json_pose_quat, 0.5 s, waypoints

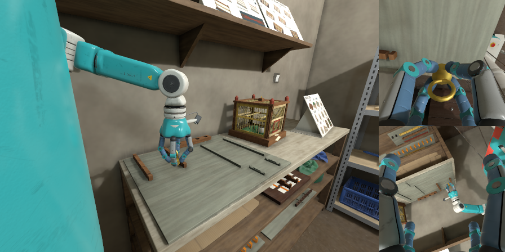R 368 -203 435, -15 62 -77, -39 68 62, 126, tips 0 -73 123, 72 0 123, 0 72 123, -72 0 123. L 324 425 138, -1 0 -100, 78 -62 -1, 21, tips 0 16 122, 15 0 123, 0 -19 123, -19 0 123. Base. Head 55 16. Camera 130 76 354, 55 79 -28, 82 -57 0
{"right": {"position": [0.368, -0.203, 0.435], "rotation": [0.003, 0.216, -0.916, -0.339], "gripper": 0.126, "thumb": [0.000, -0.073, 0.123], "index": [0.072, 0.000, 0.123], "middle": [0.000, 0.072, 0.123], "ring": [-0.072, 0.000, 0.123]}, "left": {"position": [0.324, 0.425, 0.138], "rotation": [0.003, -0.901, -0.434, 0.003], "gripper": 0.021, "thumb": [0.000, 0.016, 0.122], "index": [0.015, 0.000, 0.123], "middle": [0.000, -0.019, 0.123], "ring": [-0.019, 0.000, 0.123]}, "base": [0.000, 0.000, 0.000], "head": [0.960, 0.281]}

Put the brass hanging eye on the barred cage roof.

{"left": {"position": [0.416, 0.442, 0.272], "rotation": [0.001, -0.741, -0.671, 0.001], "gripper": 0.006, "thumb": [0.000, 0.005, 0.117], "index": [-0.004, -0.002, 0.113], "middle": [-0.001, 0.003, 0.111], "ring": [0.003, -0.002, 0.111]}}
